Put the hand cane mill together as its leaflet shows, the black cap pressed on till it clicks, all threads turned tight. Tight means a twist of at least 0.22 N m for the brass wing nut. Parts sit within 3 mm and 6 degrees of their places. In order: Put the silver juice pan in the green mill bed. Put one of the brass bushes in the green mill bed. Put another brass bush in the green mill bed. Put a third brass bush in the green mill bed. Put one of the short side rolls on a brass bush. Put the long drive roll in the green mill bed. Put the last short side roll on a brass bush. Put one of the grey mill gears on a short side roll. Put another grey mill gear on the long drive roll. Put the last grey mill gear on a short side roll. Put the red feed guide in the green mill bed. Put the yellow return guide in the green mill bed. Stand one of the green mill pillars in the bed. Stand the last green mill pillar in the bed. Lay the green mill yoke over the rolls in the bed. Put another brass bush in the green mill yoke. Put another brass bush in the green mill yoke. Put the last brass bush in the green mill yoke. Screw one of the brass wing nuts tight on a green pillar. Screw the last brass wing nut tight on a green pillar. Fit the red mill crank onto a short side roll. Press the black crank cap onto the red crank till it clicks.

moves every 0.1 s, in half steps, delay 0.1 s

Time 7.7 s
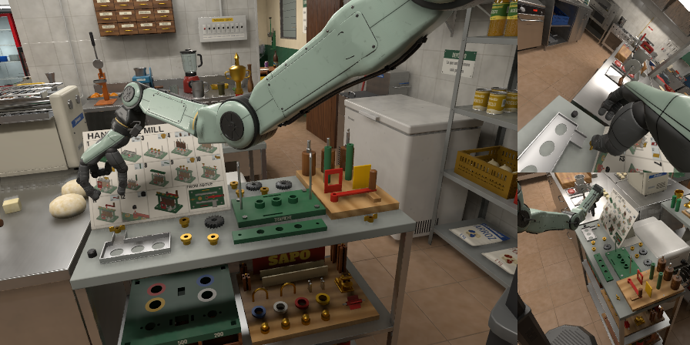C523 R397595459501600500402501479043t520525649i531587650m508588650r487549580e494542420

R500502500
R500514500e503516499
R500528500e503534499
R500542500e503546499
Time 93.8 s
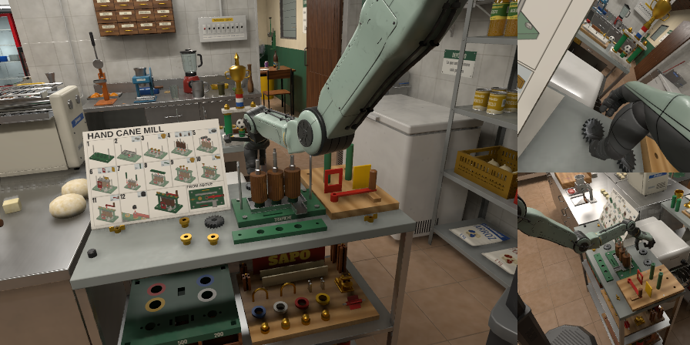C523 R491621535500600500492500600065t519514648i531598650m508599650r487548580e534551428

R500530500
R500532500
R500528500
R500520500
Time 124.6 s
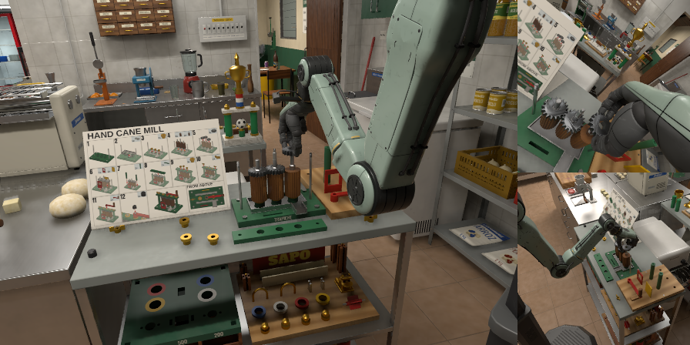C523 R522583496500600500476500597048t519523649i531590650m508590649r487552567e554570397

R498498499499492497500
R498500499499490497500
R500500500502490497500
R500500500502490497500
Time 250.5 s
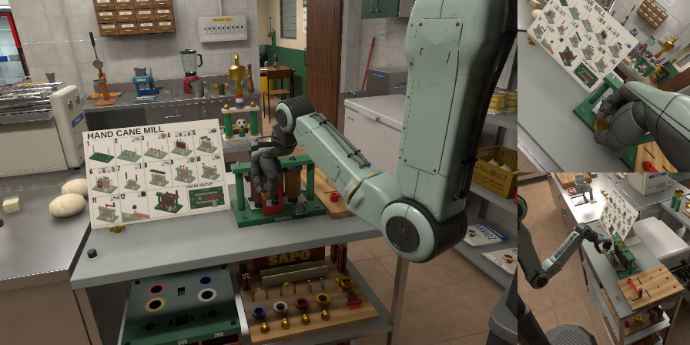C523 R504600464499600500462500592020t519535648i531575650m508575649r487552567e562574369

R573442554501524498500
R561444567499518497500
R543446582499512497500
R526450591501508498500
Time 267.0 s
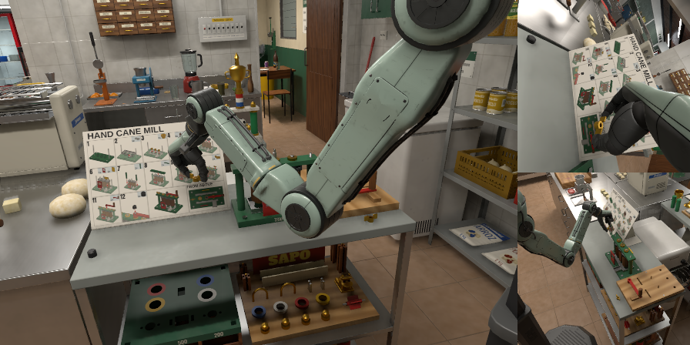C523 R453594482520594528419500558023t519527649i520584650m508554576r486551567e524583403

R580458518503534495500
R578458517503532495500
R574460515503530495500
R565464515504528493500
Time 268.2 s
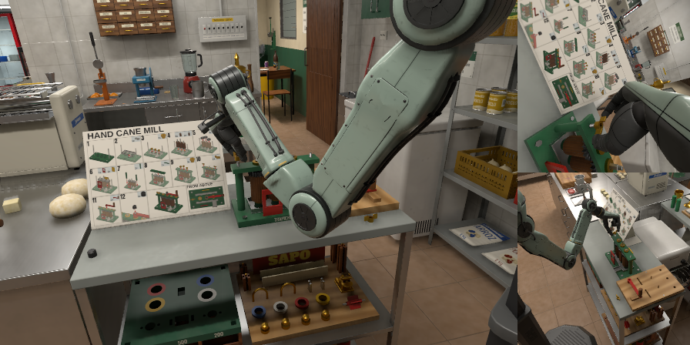C523 R482583487534592522447500585024t519526649i520585650m508554576r486551567e528584405

Rt501507499
Rt501508499i501492499
Rt501510498i501491498m500500499
Rt501511498i501489498r500500499
Rt500507499i500493499m500500498
Rt500508499i501492499m500500499
R500500500t500506499i501494499
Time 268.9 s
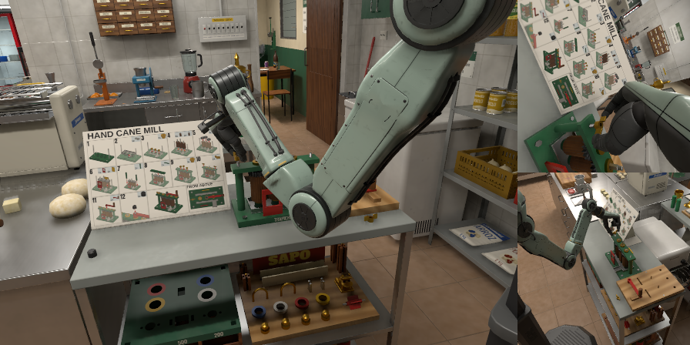C523 R482583487534592522447500585023t519527649i520585650m508554577r486551568e528584405

Rm500500501r500500501
R502502501499500502500m500500502
R502506501498500503500
R502508501
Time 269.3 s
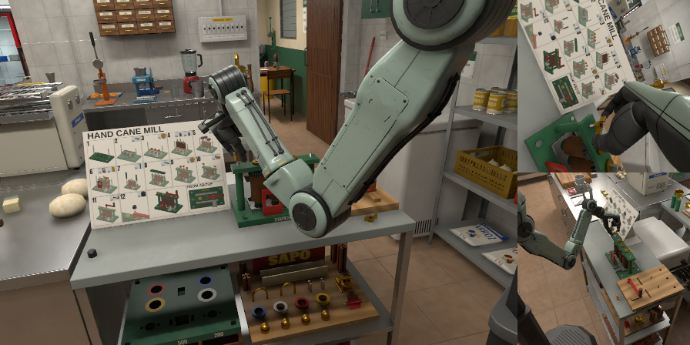C523 R482583487533592522447500585024t519527649i520585650m508554577r486551569e528584405

R502510501
R500510500
R500510500
R500510500
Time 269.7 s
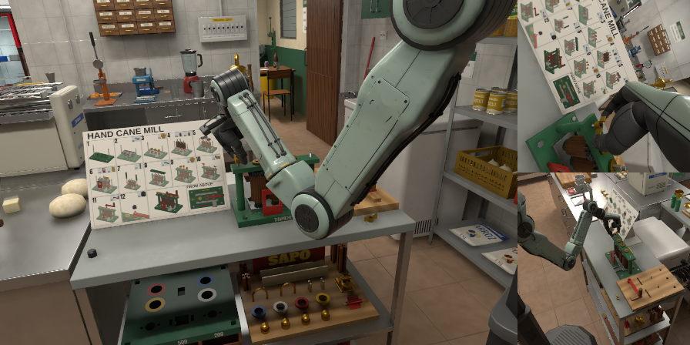C523 R482586488533592521447500585024t519527649i520585650m508554578r486551569e529585404

R500508500
R500504500
hold
Rt501507499i501493499r500499501
Rt501509499i501491499m500500499r500499500
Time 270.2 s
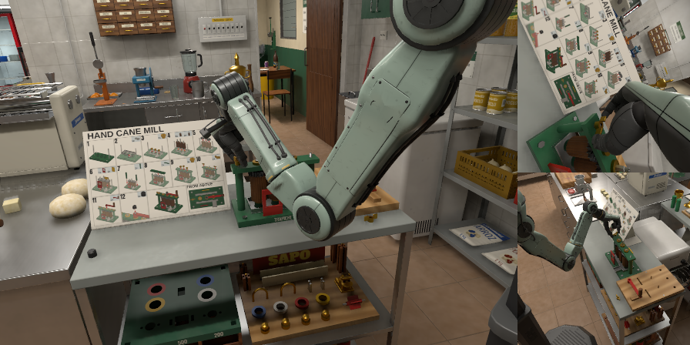C523 R482587488533592521447500585024t519527649i520585650m508554578r486551569e530586403

Rt501505499i501495499r500500499
R500500500t500501500i500499500m501500500r500501499
R500498500t500499500i500501500m500500501r500501500
R500496500t500499500
R497496494t500499500i500501500
R488498481t500499500i500501500
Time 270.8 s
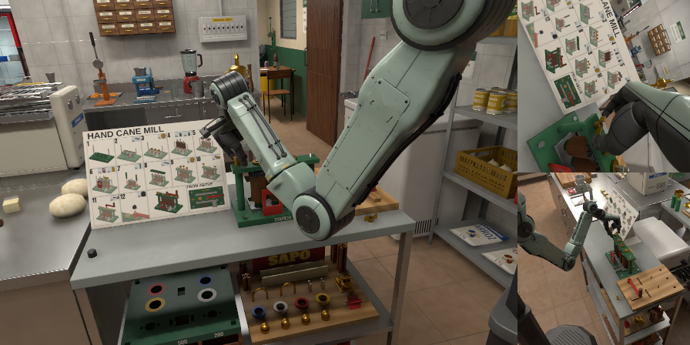C523 R482587487533592521447500585026t519525649i520587650m508554578r486551569e529585404

R486498471t500496500i500503500
R495498469i500502500
R505500480m500500501r500499501
R507500500m500499506r500498505
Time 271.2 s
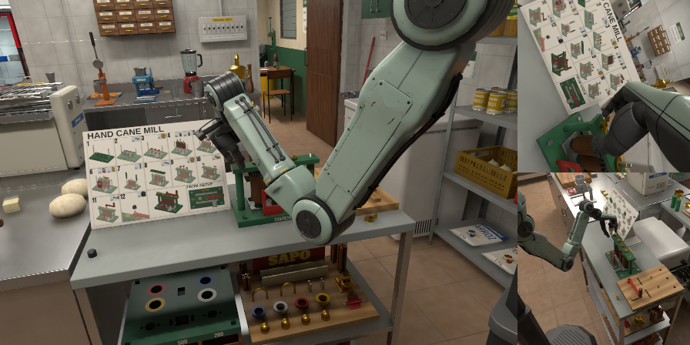C523 R480586482532592521447499585031t519522649i519590650m508554578r486551569e529586401

R512500516m500499508r500499506
R518500522m500499508r500499507
R527502518r500499505
R537500508
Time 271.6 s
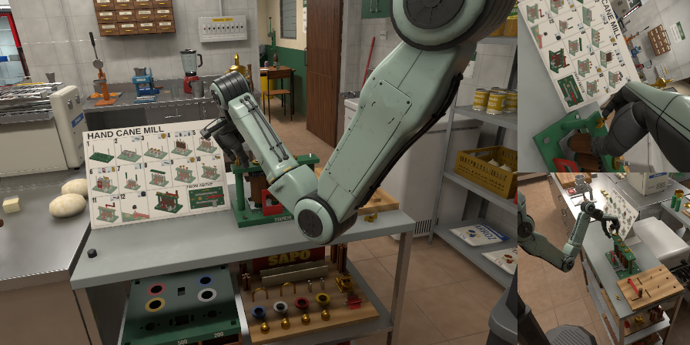C523 R483586485532592521446500584030t519522649i520590650m508552587r486550576e530586402

R542500494
R537500480
R523500467i500498499
R505500459i500497499
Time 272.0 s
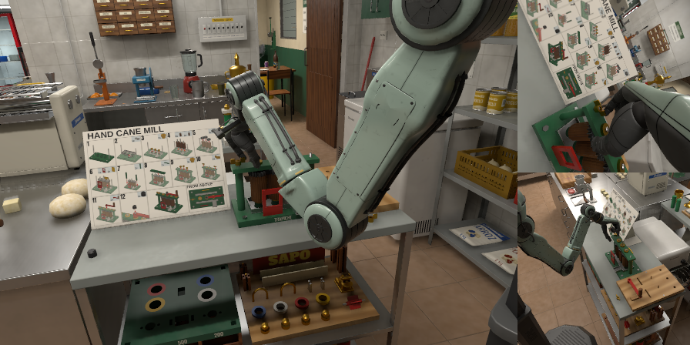C523 R491586482532592521446499584032t519522649i519594650m508552588r487549578e535588400

R486500460i500496499
R470500469i500495500
R459502483i501495500
R455504502i501496500
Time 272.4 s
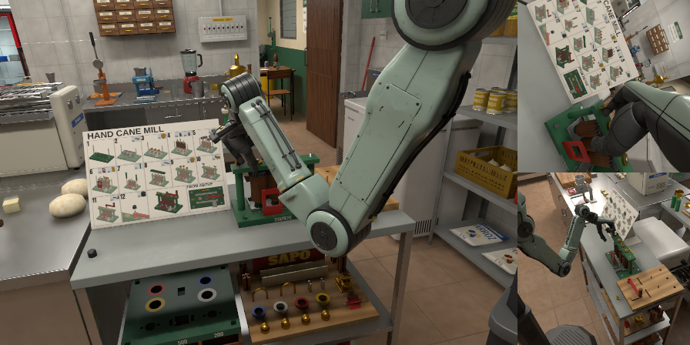C523 R488586475532592521447499585031t519521649i519590650m508552588r487549578e535590396

R460502521
R475502536
R494500543i500502501
R514500540i500505501
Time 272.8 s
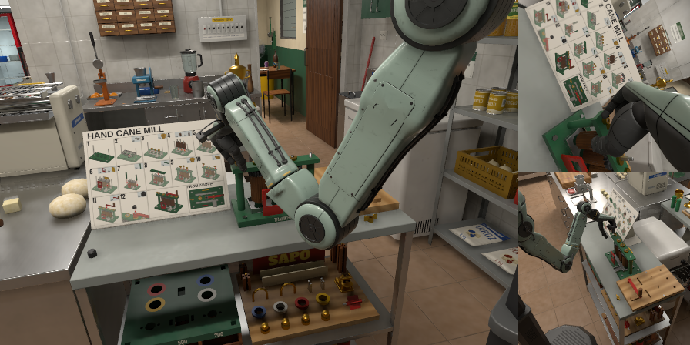C523 R481587480533592521447500585028t519521649i520585649m508552588r487549578e530587399

R529500530i499507501
R542500515i499506500
R543500497i499504500
R537500480i499501500
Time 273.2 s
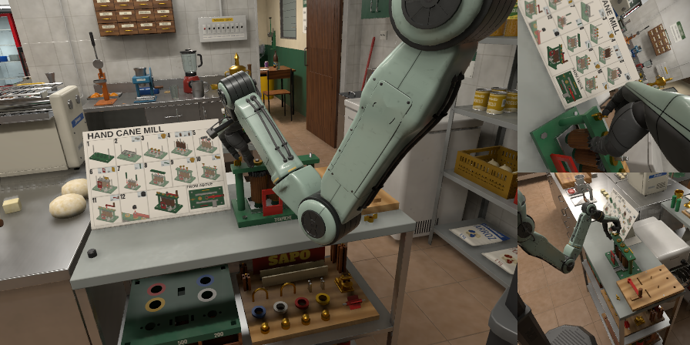C523 R487587485532592521446500584032t519521649i520592650m508552588r487549578e532587402

R524500466i499499500
R506502457i499497500
R488502461i500496500
R471500470i501494500
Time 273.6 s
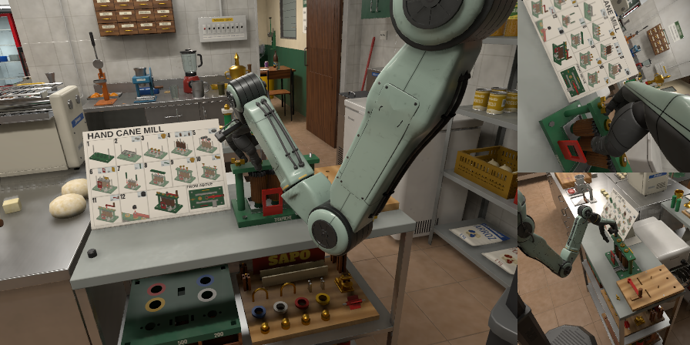C523 R491587478532592521447499585033t519521649i518596650m508552588r487549578e536590397

R460502482i501493500
R453502501
R459502520i501498500
R473502535
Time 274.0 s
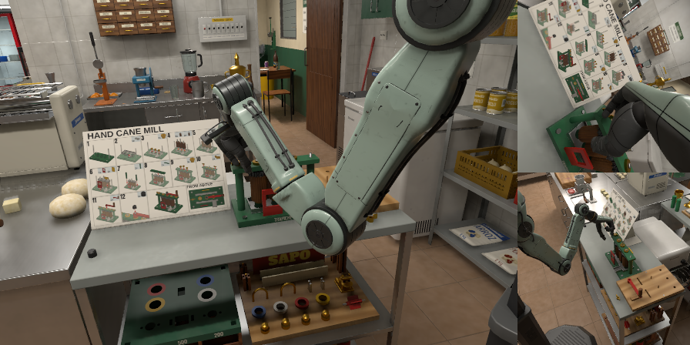C523 R483587476533592521447499585029t519521649i519587650m508552588r487549578e533589396

R492502542i500502500
R514500540i499504500
R529500530i499506500
R541500517i499506500
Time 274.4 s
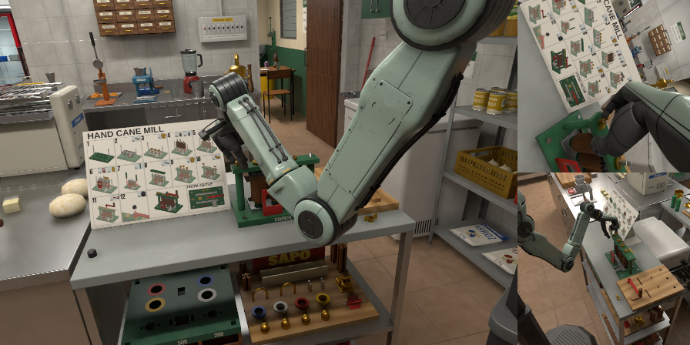C523 R482587484533592521446500584029t519521649i520587650m508552588r487549578e530587401

R542500499i499504500
R537500480
R526500467
R508500458i499497500
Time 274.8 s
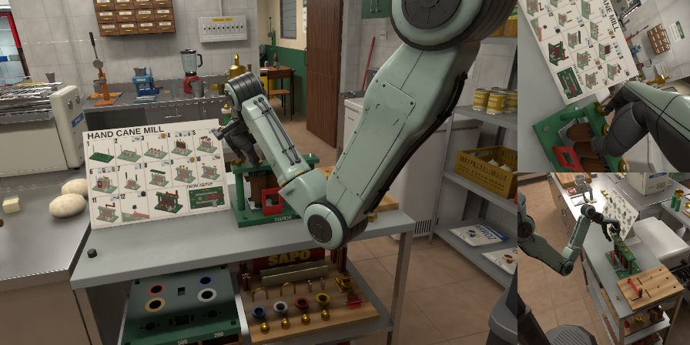C523 R491587483532592521446499584033t519521649i519595650m508552588r487549578e535588400

R489500459i500496500
R472500468i501495500
R460502482i501494500
R454504499i501495500
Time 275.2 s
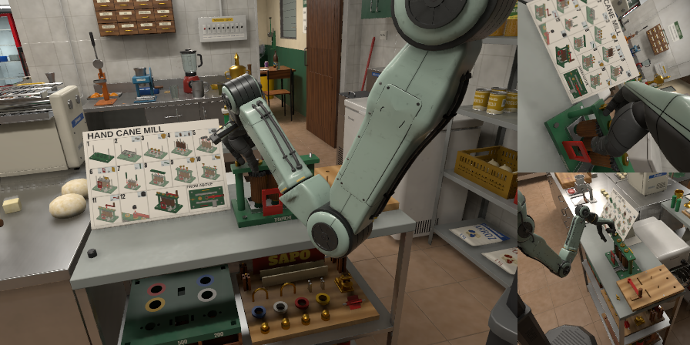C523 R488587475532592521447499585032t519521649i519592650m508552588r487549578e536590395

R460502518
R473502535
R489502542
R511500541i500504500
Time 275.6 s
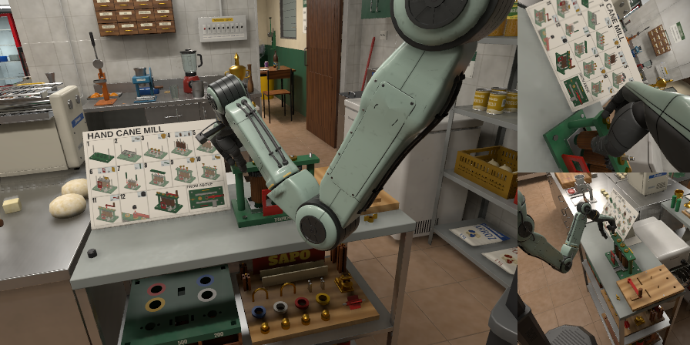C523 R481588480533592521447500585028t519521649i520586650m508552588r487549578e531587398

R528498532
R541500517i499506501
R542502499i499504501
R539500481
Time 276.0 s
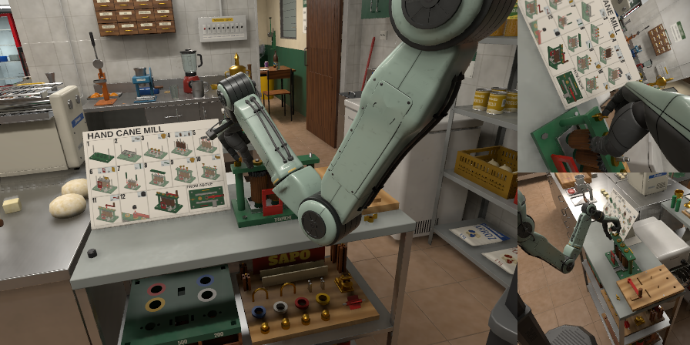C523 R487588485532592521446500584031t519521649i520592650m508552588r487549578e532587401

R526500467
R510500459i499497499
R491500460i500496499
R472500468i500494499
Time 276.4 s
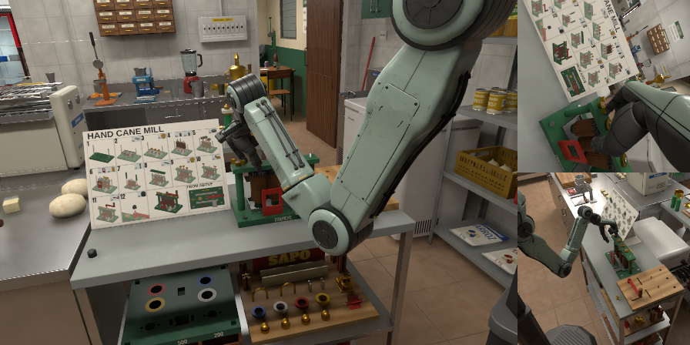C523 R491587478532592521447499585033t519521649i518596650m508552588r487549578e537590397

R461502480i501494500
R455504497i501495500
R458502517
R471502534
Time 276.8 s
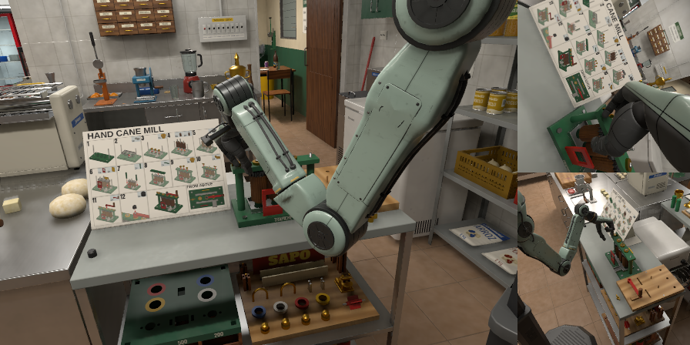C523 R484588476533592521447499585029t519521649i519588650m508552588r487549578e533589396

R489502542i500502500
R511500541i500504500
R522498534i499505501
R526500522i498508501
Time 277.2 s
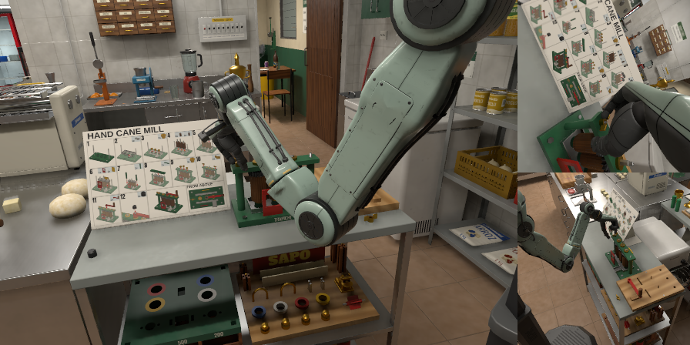C523 R482588483532592521446500584027t519521649i522583649m508552588r487549578e530587401

R531502514i497511502
R542504508i496512501
R544504504i496511501
R539504500i494506500
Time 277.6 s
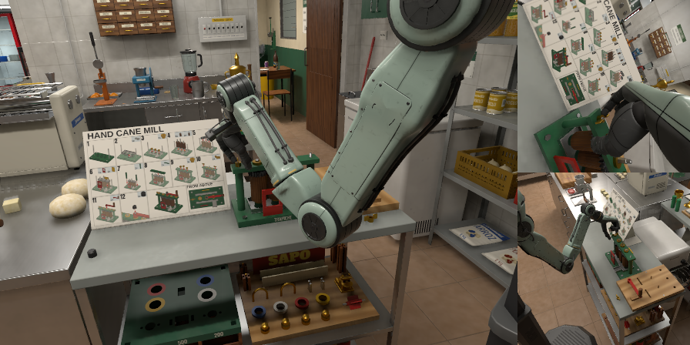C523 R485588484531593522444499583032t519521649i523593650m508552588r487549578e533587401

R532504500i493501500
R528504504i493496499
R526504508499510497500i493492499
Ri493489499
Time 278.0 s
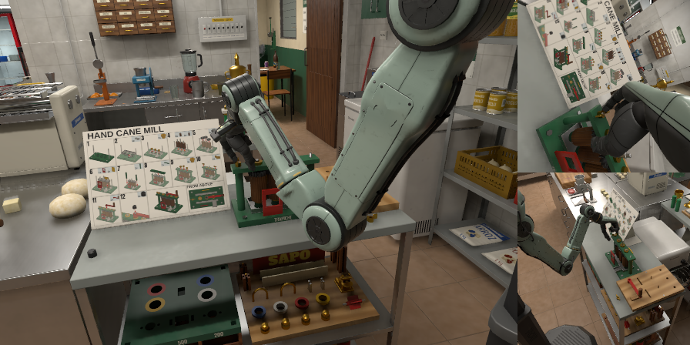C523 R486588482531592522443499582037t519521649i523602650m508552588r487549578e535589399

Ri493487499
Ri493485499
R517502503i496485499
R510500499i498484499
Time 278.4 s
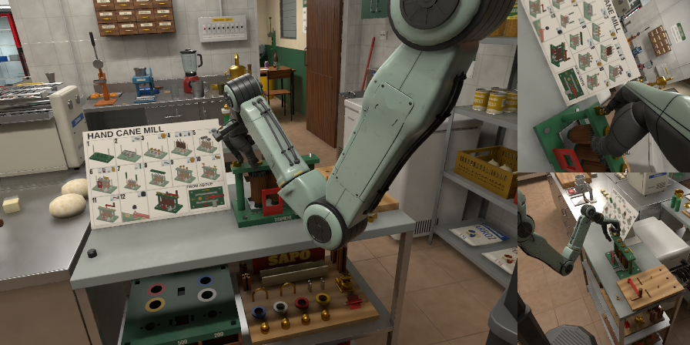C523 R489588484532592521445500584035t519521649i518599650m508552588r487549578e535588399

R506500494i499482499
R509500489500502500500i499482498
R515500486i500481498
R519500479i500479497
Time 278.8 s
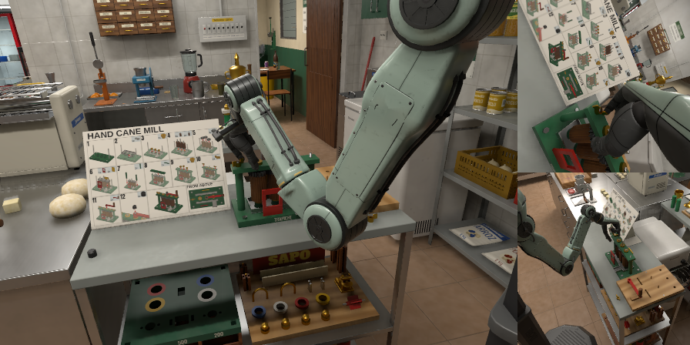C523 R489588484532592521446499584035t519521649i518598651m508552588r487549578e535589399

R519500474i501477497
R517500475i501475496
R515500478i502472496
Ri503469496
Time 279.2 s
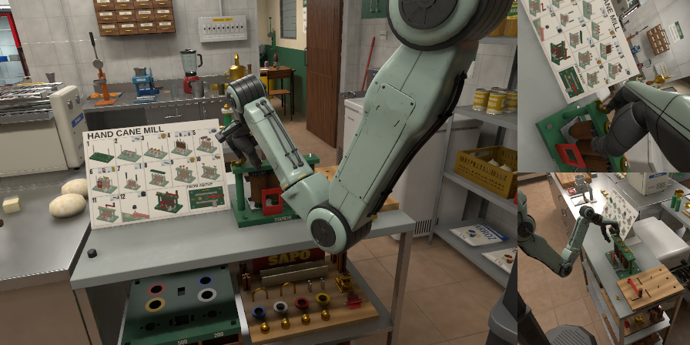C523 R491588482532592521446499584037t519521649i517602650m508552588r487549578e537590397

Ri503466495
Ri504464494
Ri504462493
Ri505460493
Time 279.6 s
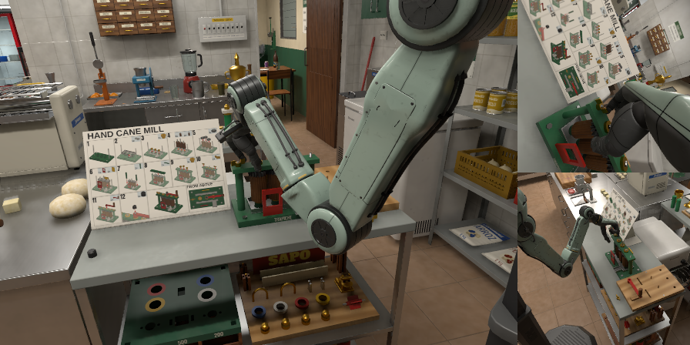C523 R491588482532592521446499584036t519521649i518601650m508552588r487549578e537590397

Ri505459492
Ri506458491
Ri506458491
R511500481i506459490
